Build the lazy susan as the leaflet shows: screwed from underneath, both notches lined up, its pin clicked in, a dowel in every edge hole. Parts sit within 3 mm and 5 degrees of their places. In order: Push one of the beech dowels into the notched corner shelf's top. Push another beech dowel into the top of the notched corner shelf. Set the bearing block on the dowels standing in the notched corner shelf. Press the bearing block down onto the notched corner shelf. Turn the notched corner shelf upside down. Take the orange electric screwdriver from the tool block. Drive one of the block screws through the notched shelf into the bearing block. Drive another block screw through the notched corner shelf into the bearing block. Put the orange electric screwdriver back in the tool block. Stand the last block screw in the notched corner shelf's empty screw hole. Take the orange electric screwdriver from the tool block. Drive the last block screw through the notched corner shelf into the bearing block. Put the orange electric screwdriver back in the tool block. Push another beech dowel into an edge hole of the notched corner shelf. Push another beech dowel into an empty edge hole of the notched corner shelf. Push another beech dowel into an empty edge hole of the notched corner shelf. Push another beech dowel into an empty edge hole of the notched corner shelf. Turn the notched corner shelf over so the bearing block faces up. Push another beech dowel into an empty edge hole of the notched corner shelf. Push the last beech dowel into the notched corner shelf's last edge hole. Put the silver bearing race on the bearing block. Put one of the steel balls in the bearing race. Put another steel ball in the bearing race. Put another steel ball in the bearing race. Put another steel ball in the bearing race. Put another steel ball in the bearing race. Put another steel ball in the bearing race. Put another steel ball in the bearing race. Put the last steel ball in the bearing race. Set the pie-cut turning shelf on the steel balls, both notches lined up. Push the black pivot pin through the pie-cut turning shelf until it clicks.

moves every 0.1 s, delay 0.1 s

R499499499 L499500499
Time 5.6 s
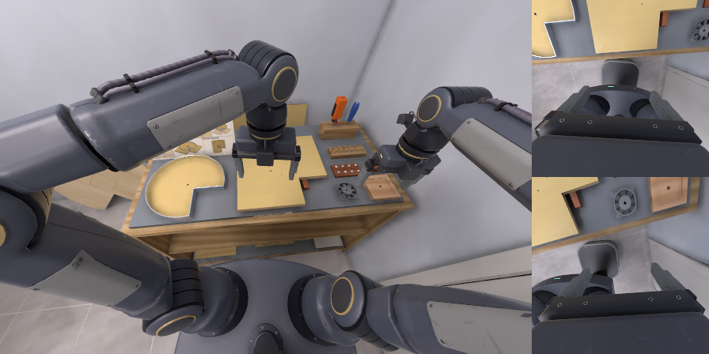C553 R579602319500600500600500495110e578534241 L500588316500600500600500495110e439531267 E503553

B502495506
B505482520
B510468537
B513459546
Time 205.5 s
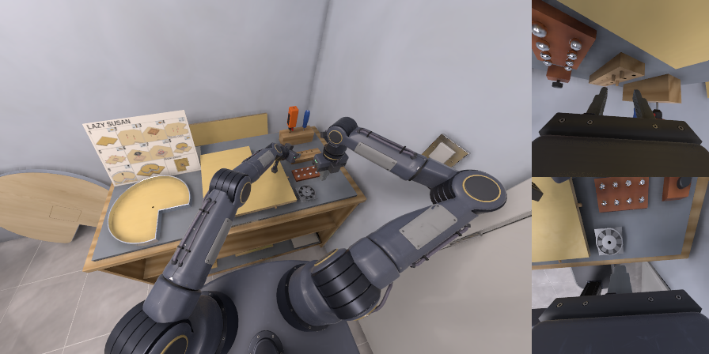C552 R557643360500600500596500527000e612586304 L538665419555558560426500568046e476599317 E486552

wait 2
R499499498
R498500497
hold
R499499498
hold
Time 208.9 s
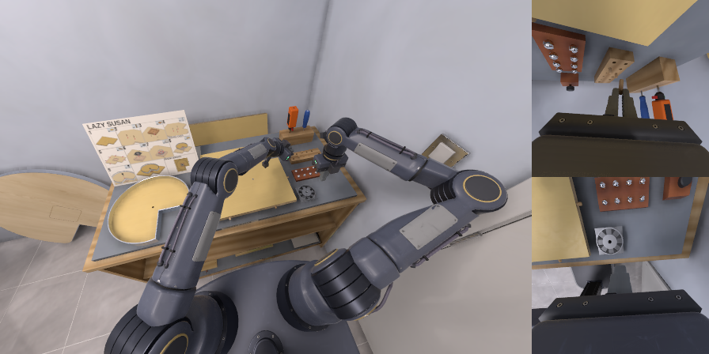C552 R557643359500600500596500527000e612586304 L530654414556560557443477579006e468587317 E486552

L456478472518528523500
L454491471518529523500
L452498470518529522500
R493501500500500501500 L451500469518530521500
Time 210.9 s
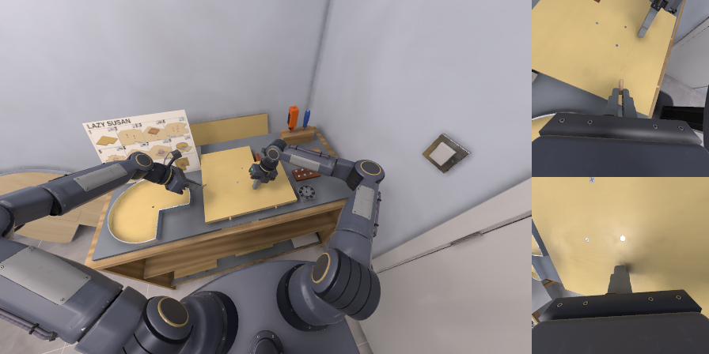C552 R486670366459591489588542523000e581616341 L432652351556580520550486414006e384568272 E486552

R500514499 L477530486509519504500
R500516499 L487519491506512503500
L495508497
hold
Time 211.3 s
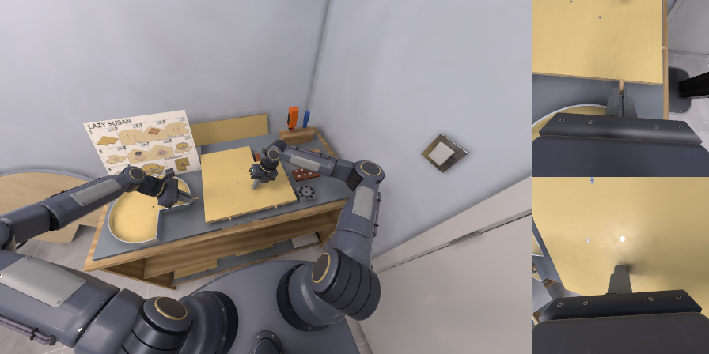C552 R486670367458590489587543523000e582617341 L423663346556581516527500404006e376578270 E486552

hold
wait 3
L500499502
hold
hold
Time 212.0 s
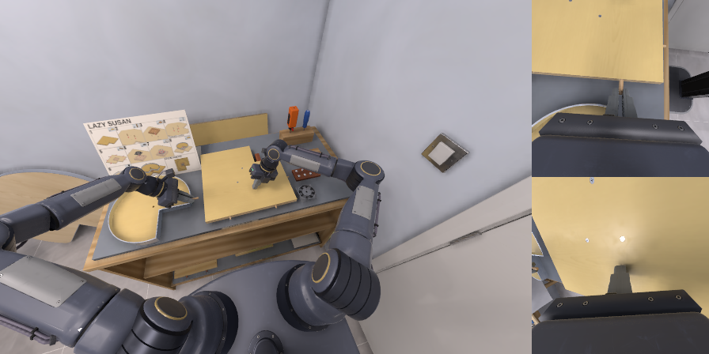C552 R486670367458590489587543523000e582617342 L423663347555582516527500404006e376578270 E486552

hold
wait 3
L501510500
L502521500
L502525501
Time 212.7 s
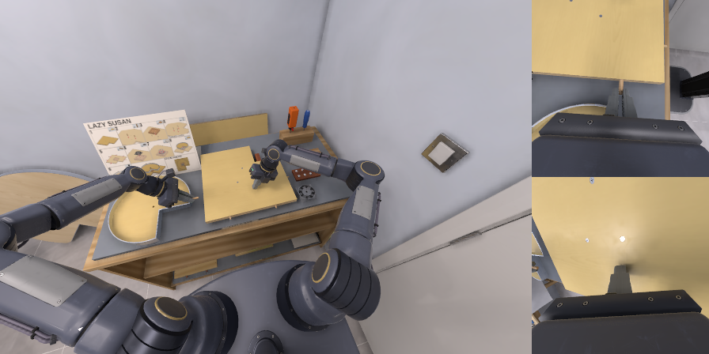C552 R486670367458590489587543523000e582617342 L423664347555582516527500404006e375579271 E486552

L502523501
L505516501
L508507502
L510502503
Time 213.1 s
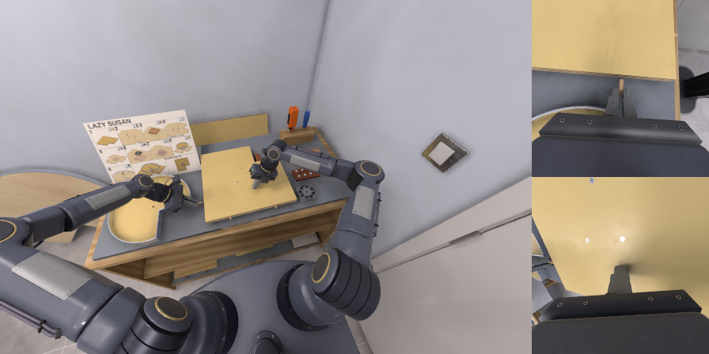C552 R486670367458590489587543523000e582617341 L424674347556582516527500404006e374585274 E486552

L509501503
L506500502
hold
hold
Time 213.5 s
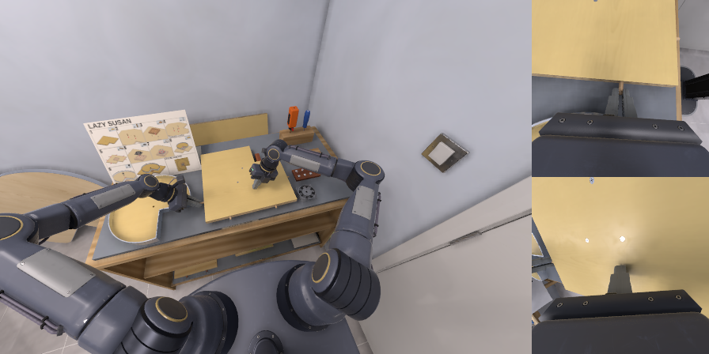C552 R487670368459590489587543523000e582617342 L427675348555582516528500404006e375585276 E486552

hold
hold
L503499501500500500514
hold
hold
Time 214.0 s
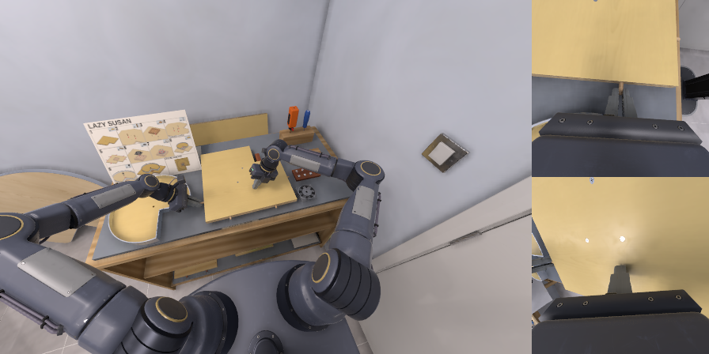C552 R487670368459590489587543523000e582617342 L427675348555582516528500404006e376584276 E486552

hold
hold
hold
hold
hold
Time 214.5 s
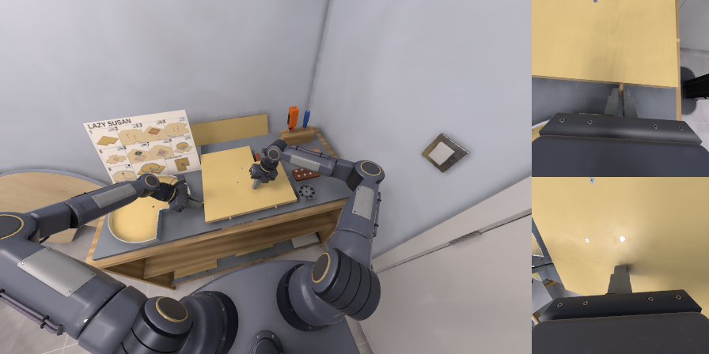C552 R486670367458590489587543523000e582617342 L428675348555582516528500404015e376584276 E486552

L500500500
hold
L498500499
L492500498499500501500
L486501496498500505500
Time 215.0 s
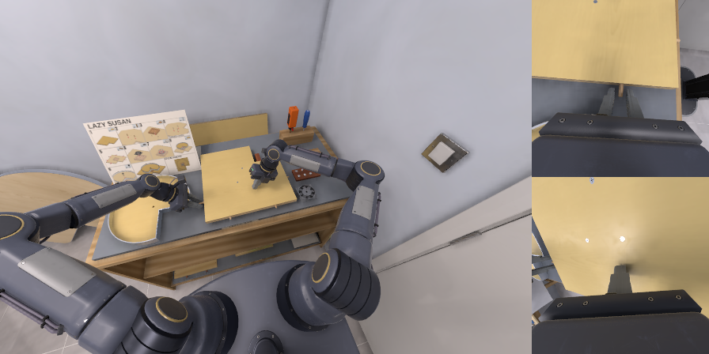C552 R486670367458590489587543523000e582617341 L428675348555582516528500404020e375585276 E486552

L488502497496500515500
L495503498493500524500
L498502499492500529500
L497501500492500530500
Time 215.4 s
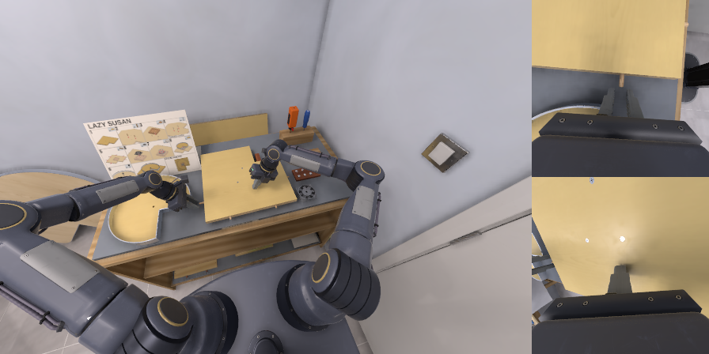C552 R486670367458590489587543523000e582617342 L424676347538592510528499404020e383576281 E486552

L497500500493500524500
L497500500495500518500
L498500500498500510500
L499500500499500503480
